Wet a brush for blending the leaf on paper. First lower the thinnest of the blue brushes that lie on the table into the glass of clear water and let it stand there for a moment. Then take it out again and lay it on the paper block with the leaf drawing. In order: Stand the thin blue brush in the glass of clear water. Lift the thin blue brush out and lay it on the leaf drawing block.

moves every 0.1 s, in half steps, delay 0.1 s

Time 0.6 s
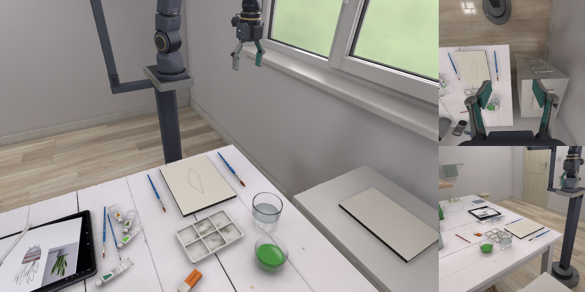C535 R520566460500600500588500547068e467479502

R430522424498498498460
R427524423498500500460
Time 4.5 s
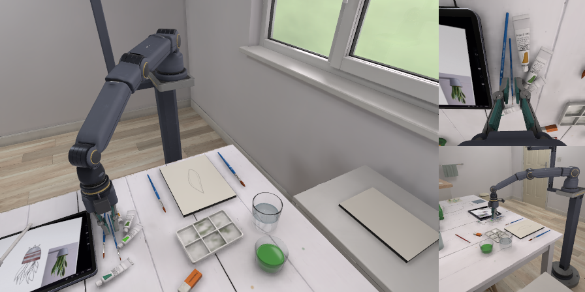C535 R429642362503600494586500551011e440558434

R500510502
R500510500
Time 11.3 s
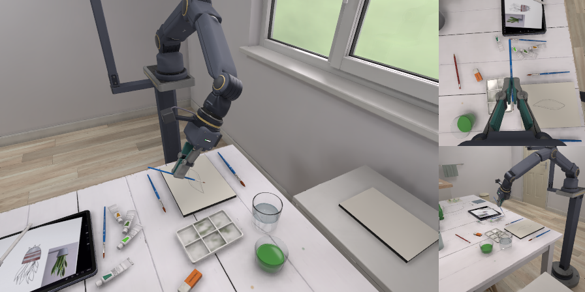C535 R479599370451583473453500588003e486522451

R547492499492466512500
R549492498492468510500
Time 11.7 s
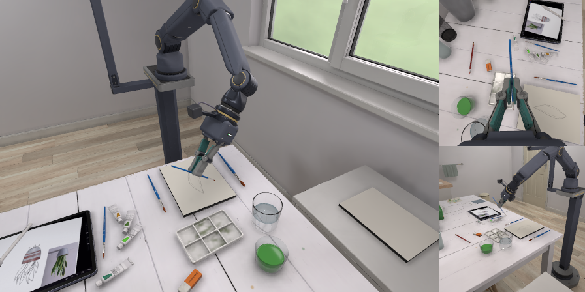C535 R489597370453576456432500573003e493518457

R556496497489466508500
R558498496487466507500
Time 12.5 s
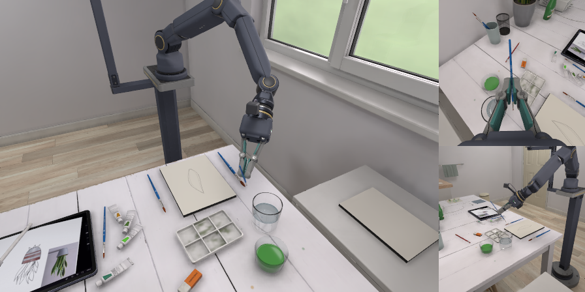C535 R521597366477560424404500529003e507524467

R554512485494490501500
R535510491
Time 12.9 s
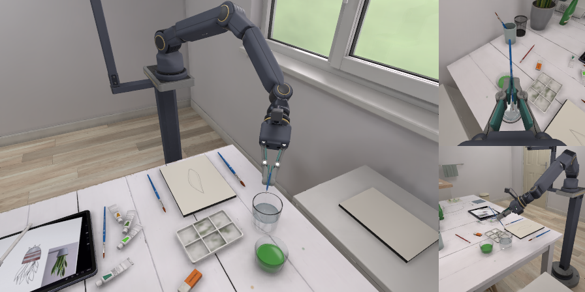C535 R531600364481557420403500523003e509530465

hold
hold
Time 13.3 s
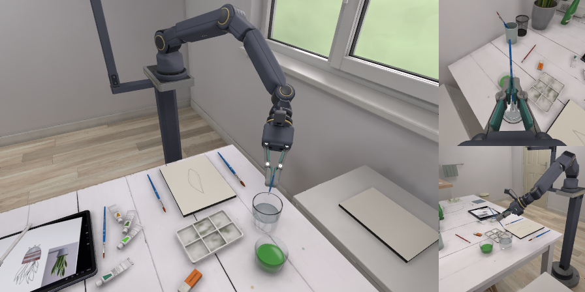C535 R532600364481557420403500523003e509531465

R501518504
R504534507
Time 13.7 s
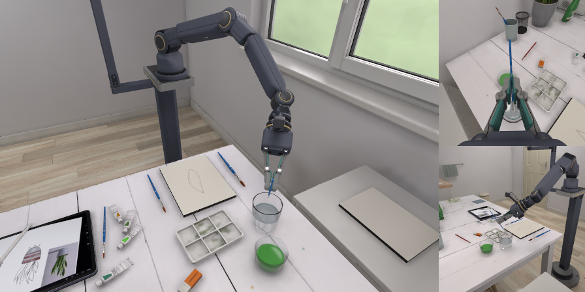C535 R532606365481557420403500523003e510533465

R502558510
R502554508
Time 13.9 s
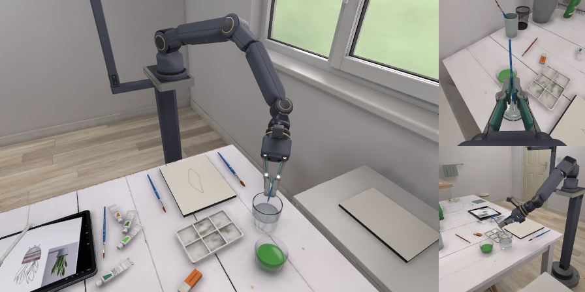C535 R533614366481557420403500523003e513539466

R501550506e513538505
R503540504
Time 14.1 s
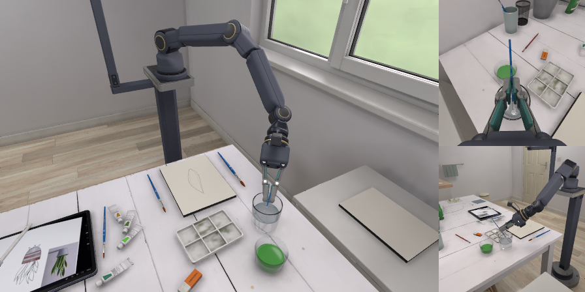C535 R533618367481557420403500523003e514541466

R502532502
R498522500
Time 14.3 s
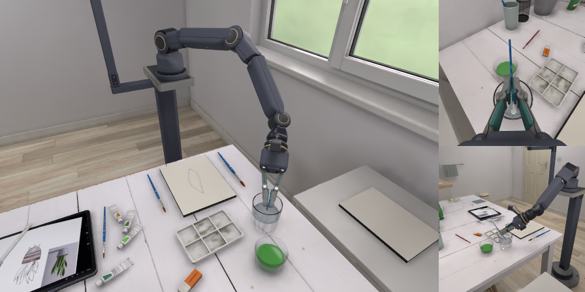C535 R533623367481557420403500523003e515547466

R498512500
hold
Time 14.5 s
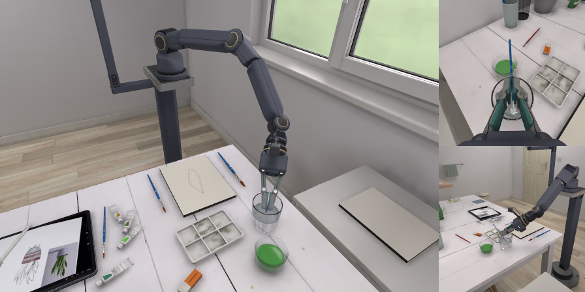C535 R533624367481557420403500523003e515548466

hold
R500500500
hold
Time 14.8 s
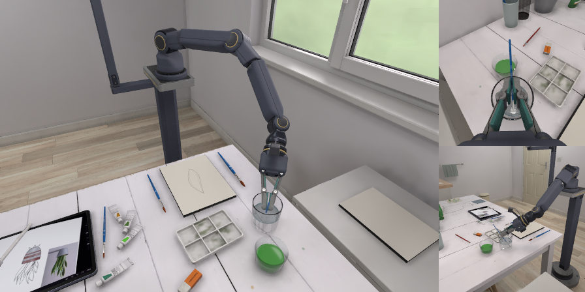C535 R533625367481557420403500523003e515548466

R500500500500500500510
R500500500500500500506
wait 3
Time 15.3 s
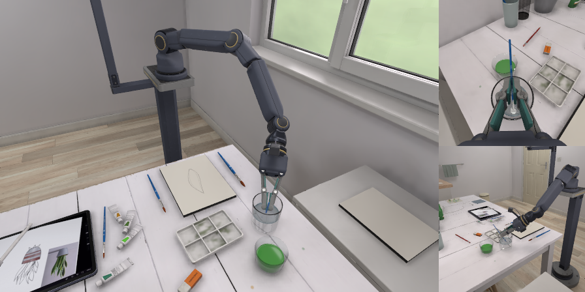C535 R533625367481557420403500523006e515548466

hold
hold
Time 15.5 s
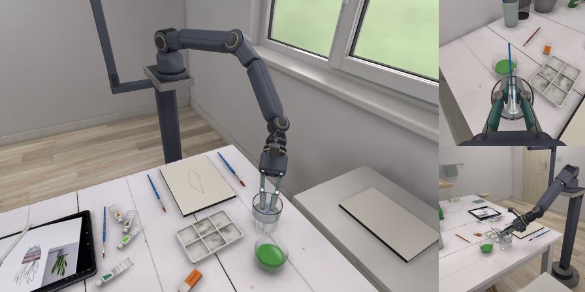C535 R533625367481557420403500523012e515548466

R500492498502500500500
R499480496504500499500
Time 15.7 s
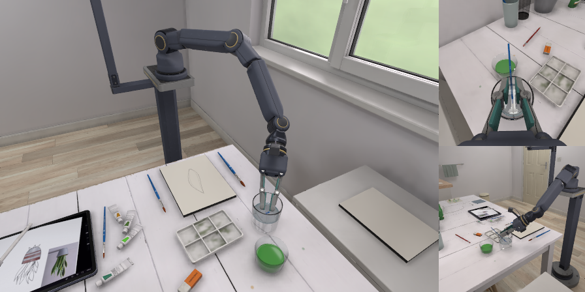C535 R533624367481558420403500523012e515547466

R499466494508500498500
R498458492510500498512
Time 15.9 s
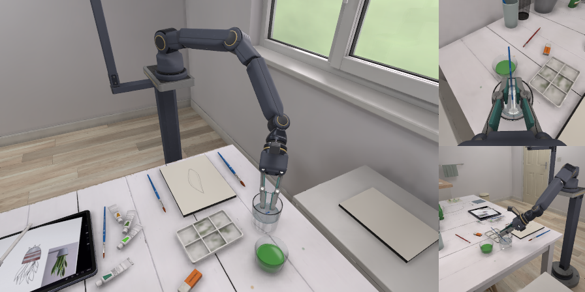C535 R533622367482559422403500523012e513544464

R496462493508500498500
R499476494
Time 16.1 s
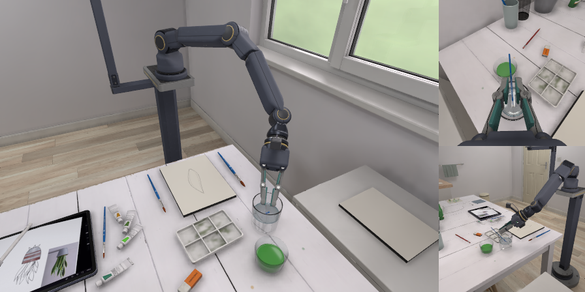C535 R532618366482562423403500523012e512541463

R499488496502500500500
hold
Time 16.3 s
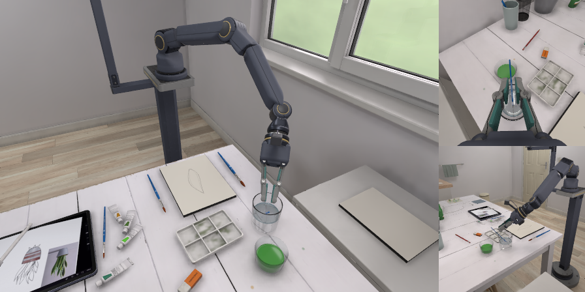C535 R532615365482563425403500523013e510538462

hold
hold
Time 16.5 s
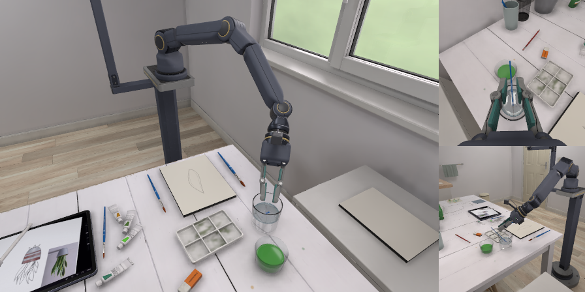C535 R532614365482563425403500523024e510538462

hold
hold
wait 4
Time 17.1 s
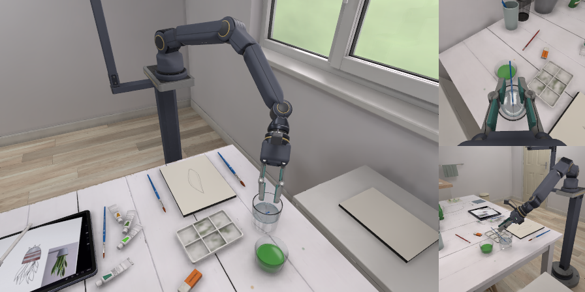C535 R532614365482563425403500523024e510538462

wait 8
R499506494500498500500
R499514486498496500500
R498520478498496500500
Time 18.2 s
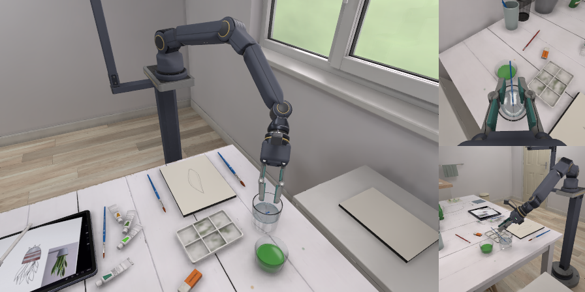C535 R532615364483563424402500522024e509540461

R495520476
R496514482
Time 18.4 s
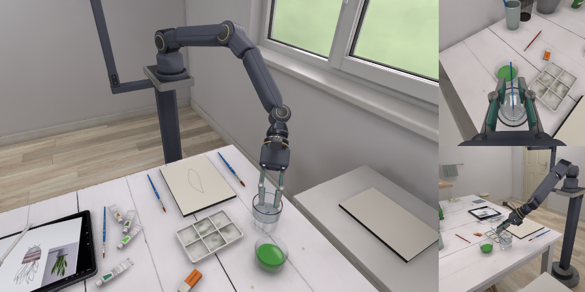C535 R532617362484563424402500521024e509542460

R498510488
hold
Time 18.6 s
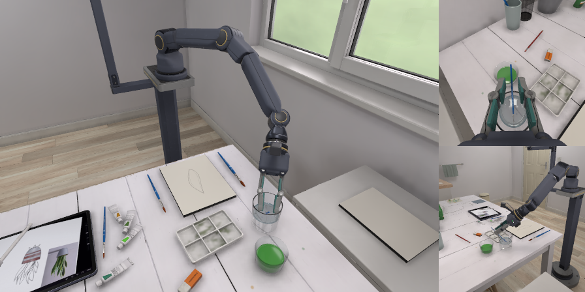C535 R532619360484563424402500521024e508545458

hold
R500498500500498500476
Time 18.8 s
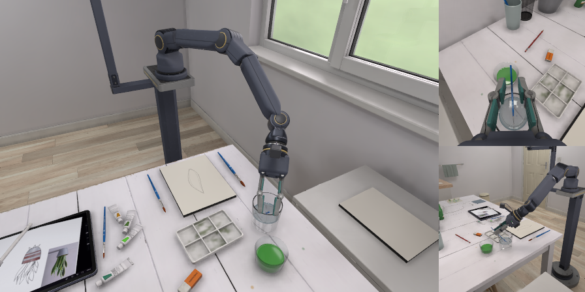C535 R531619359484563424402500521024e508545458

hold
hold
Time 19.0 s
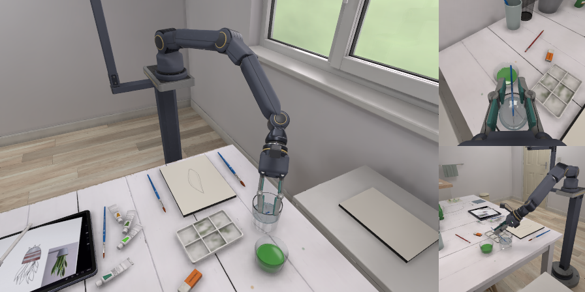C535 R531619359484563424402500520024e508545458

hold
hold
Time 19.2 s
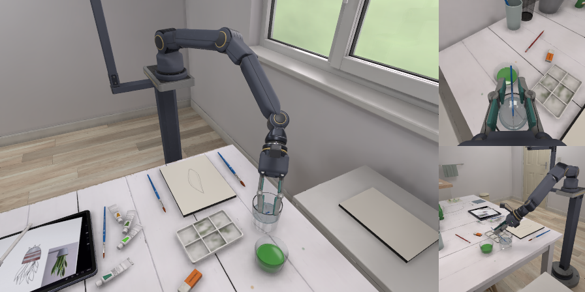C535 R531619359485563424402500520024e508545458

hold
hold
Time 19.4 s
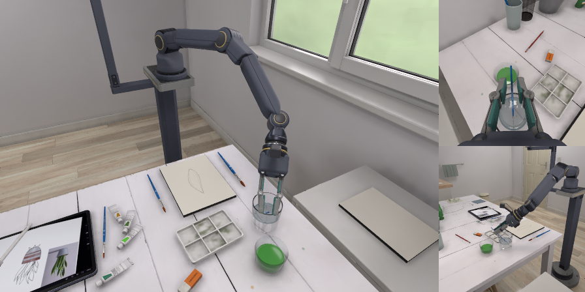C535 R531619359485563424402500520013e508545458

hold
hold
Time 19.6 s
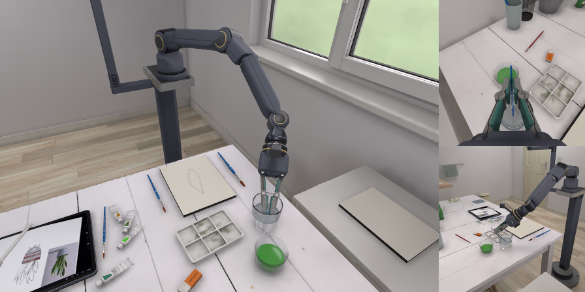C535 R531619359485563424402500520003e508545458

hold
hold
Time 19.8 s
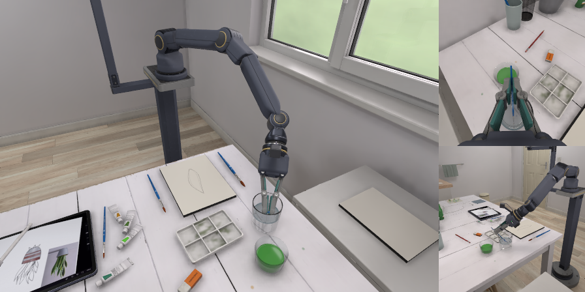C535 R531619359485563424402500520002e508545458

hold
hold
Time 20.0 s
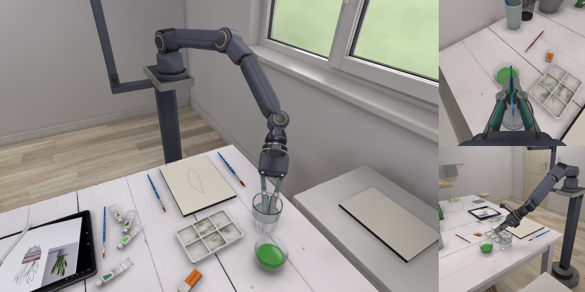C535 R531619359485563424402500520002e508545458

hold
R499492496
R499480494
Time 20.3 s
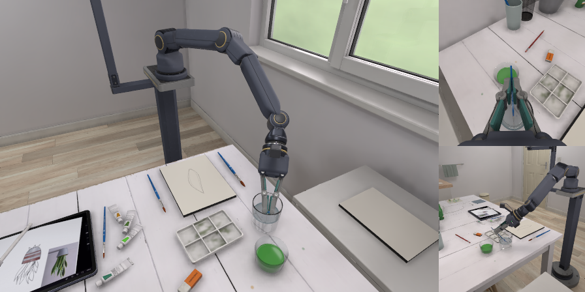C535 R531619359485563424402500520002e507545458

R498464490
R495448487
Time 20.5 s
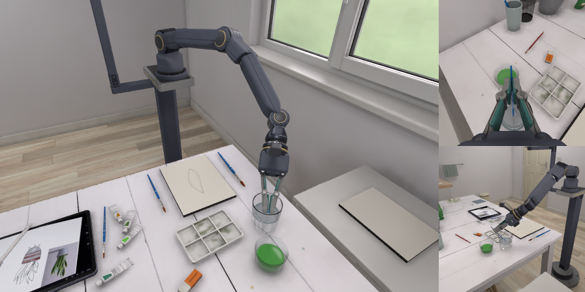C535 R531616359485563424402500520002e507543458

R489426484504502499500
R479416486508502498500
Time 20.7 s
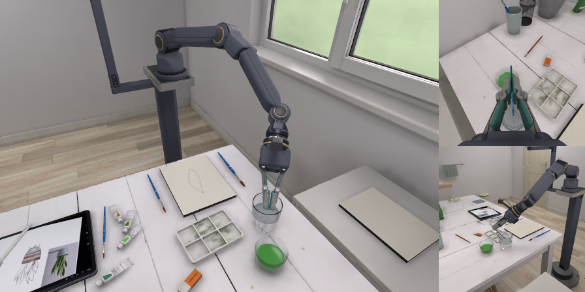C535 R531610357484563424402500520002e504538457

R461420500518500496500
R446434515525500495500
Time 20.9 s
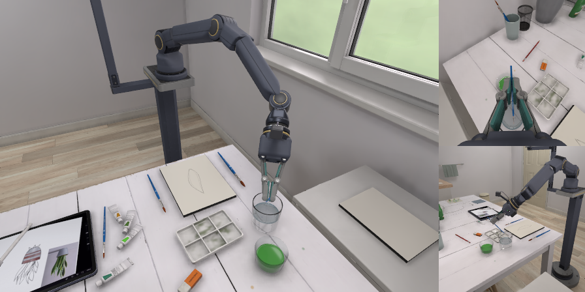C535 R528600356485566427402500520002e499529455

R437460529531500494500
R433488542535500493500
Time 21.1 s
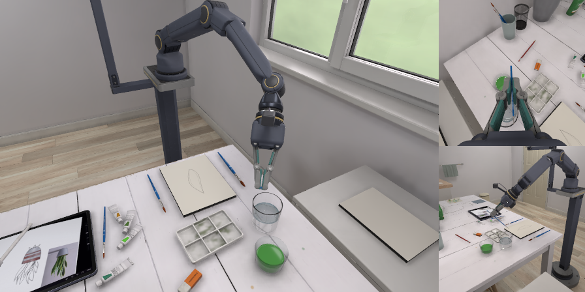C535 R523594357486572432402500520002e495524455

R433510550535500493500
R434526556535500493500
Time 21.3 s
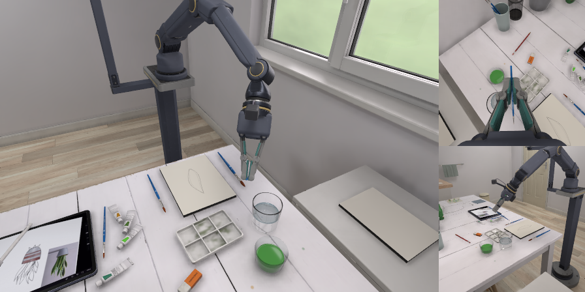C535 R515592362488580442402500520002e487517454

R435538560535500493500
R433548565536500495500
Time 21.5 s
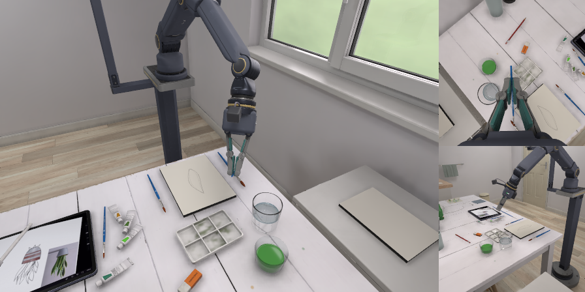C535 R508595368491588453402501520002e480513453

R436556566534500495500
R441560563531500494500
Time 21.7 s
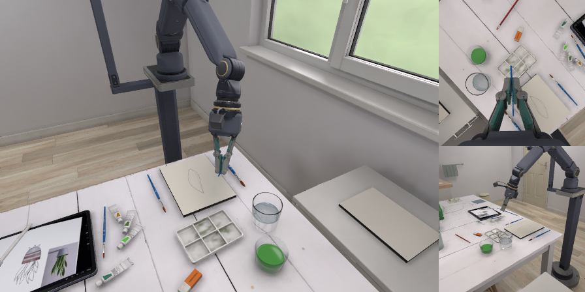C535 R499601377493594467402500520002e471510452

R445566562529502494500
R449570561527502494500
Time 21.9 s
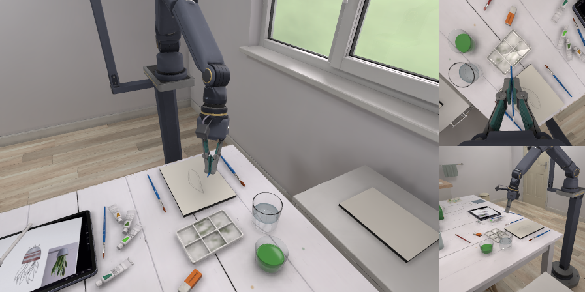C535 R494606382495597475402500520002e468510451

R453574559524500495500
R456576554520500496500
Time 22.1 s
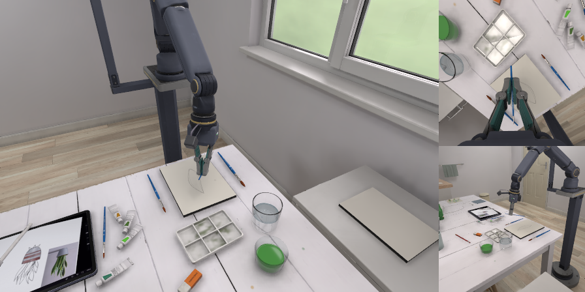C535 R487616390498599487402500520002e461512448

R463582548518500496500
R469584539514500497500
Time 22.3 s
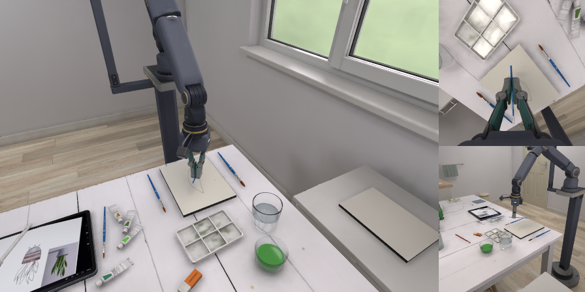C535 R484622395499600493402500520002e459514446

R479576527
R487564515502500502500
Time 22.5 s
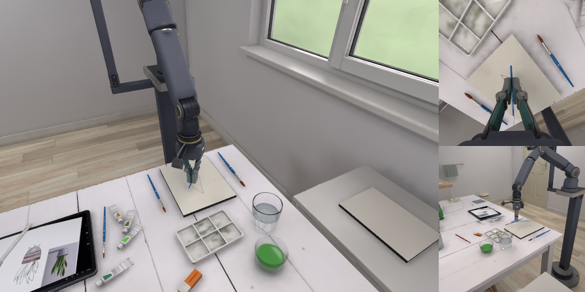C535 R480634400500600499402500520002e457521442

R493544507
R498526502500500500500
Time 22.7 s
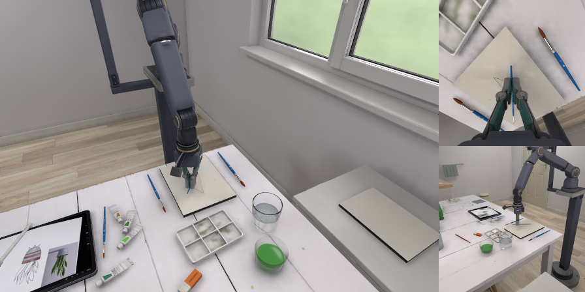C535 R479641401500600500402500520002e457524440

R500514500
hold
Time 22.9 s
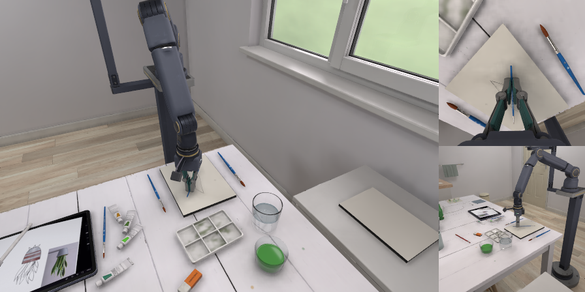C535 R479642401500600500402500520002e458525440

R500502500
hold
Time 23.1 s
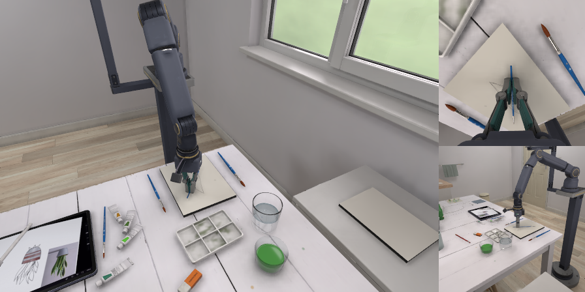C535 R479643401500600500402500520002e458526440

hold
R500500500500500500510
